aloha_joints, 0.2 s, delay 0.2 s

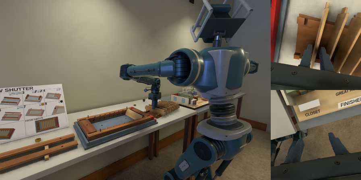R joints 74 89 -76 126 -92 89 32, 329 -374 162, 0 0 -100, 10 -100 0, 63. L joints 85 34 -105 109 -100 75 -86, 402 112 59, 0 0 -100, 29 -96 0, 20. Torso joints 423. Base. Camera -391 695 388, 87 -45 -19, -46 -89 0
[1.483, 0.600, -1.832, 1.903, -1.747, 1.302, -1.507, 0.18, 1.298, 1.547, -1.325, 2.198, -1.597, 1.553, 0.552, 0.57, 0.423, 0.000, 0.000, 0.000]

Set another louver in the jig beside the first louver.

[1.467, 0.595, -1.840, 1.894, -1.765, 1.289, -1.497, 0.18, 1.298, 1.547, -1.325, 2.198, -1.597, 1.553, 0.552, 0.57, 0.423, 0.000, 0.000, 0.000]
